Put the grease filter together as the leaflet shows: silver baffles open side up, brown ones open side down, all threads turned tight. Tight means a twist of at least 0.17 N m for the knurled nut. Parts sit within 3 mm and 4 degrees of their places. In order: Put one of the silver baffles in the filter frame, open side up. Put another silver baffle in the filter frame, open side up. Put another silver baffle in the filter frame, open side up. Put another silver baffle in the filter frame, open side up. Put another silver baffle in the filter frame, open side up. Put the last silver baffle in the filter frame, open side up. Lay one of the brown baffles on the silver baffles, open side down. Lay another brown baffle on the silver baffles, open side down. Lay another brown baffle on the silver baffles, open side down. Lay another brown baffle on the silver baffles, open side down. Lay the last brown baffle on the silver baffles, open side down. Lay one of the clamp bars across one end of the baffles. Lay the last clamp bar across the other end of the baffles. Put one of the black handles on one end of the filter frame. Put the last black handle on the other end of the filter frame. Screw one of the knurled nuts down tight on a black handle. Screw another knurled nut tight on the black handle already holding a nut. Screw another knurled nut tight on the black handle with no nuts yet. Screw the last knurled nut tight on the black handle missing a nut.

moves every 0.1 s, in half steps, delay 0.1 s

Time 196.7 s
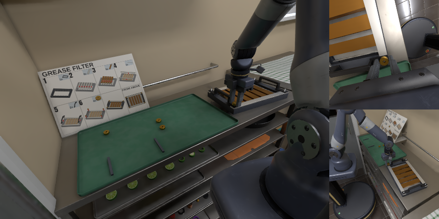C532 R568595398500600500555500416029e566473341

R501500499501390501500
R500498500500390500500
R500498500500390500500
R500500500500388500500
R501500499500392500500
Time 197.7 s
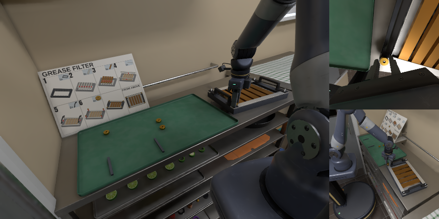C532 R568595398500600500554500584029e566473341

R500500500500388500500
R501498499500388500500
R501498499500390500500
R501500499501392501500
R500500500501390501500
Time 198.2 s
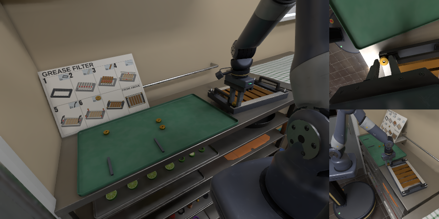C532 R568595398500600500454500589029e566473341

R501498499500400500500
R501498499500436500500
hold
R500500500500498500500
R499500499500500500483
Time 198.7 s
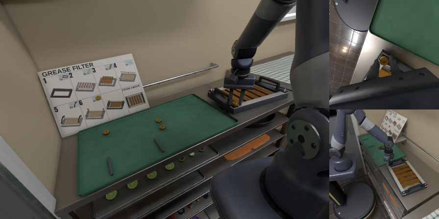C532 R568595398500600501407500538029e566473341

hold
R501498499
hold
hold
hold
R501498499500548500500
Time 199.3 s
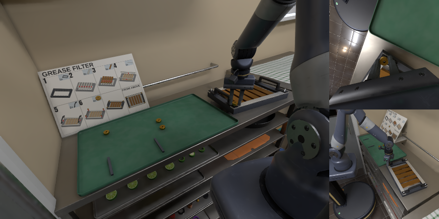C532 R568595398500600501407500538024e566473341

R501498499500594500500
R501498499500610500500
R501498499500610500500
R500498500500610500500
R500498500500608500500
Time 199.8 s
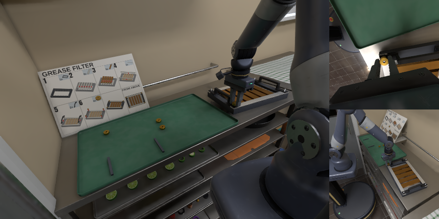C532 R568595398500600501480499598024e566473341

R500498500500610500500
R500498500500610500500
R500498500500610500500
R500498500500610500500
R500498500500612500500
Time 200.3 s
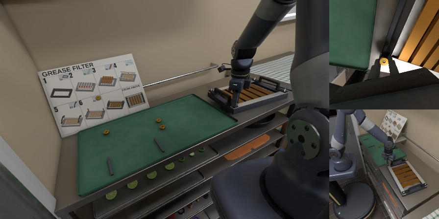C532 R568595398500600501567499574024e566473341

R500498500500608500500
R500498500500610500500
R500498500500608500500
R500498500500610500500
R501498499500612500500
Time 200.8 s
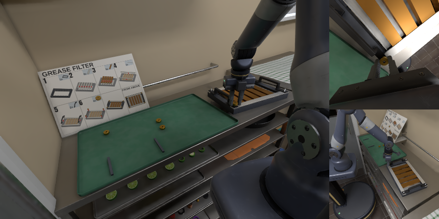C532 R568595398500600501598500479024e566473341

R501498499500610500500
R501498499500612500500
R501498499500612500500
R501498499500608500500
R501498499500610500500
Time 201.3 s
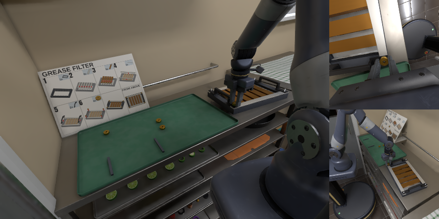C532 R568595398500600501530501405024e566473341

R501498499500610500500
R501498499500610500500
R501498499500608500500
R501498499500610500500
R501498499500602500510
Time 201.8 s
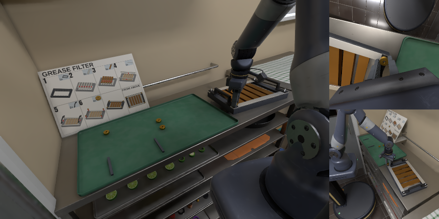C532 R568595398500600501433500426024e566473341

R501498499500562500505
R501498499500522500500
R500500500
R500500500500492500500
R500500497500454500500
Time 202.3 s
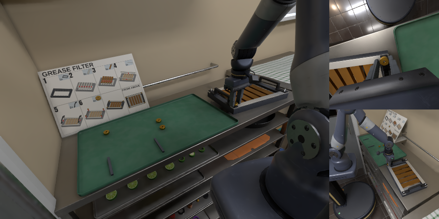C532 R568595398500600501410500456029e566473341

R500498497500412500500
R500498500500392500500
R500500500500390500500
R501500499500390500500
R501500499500392500500
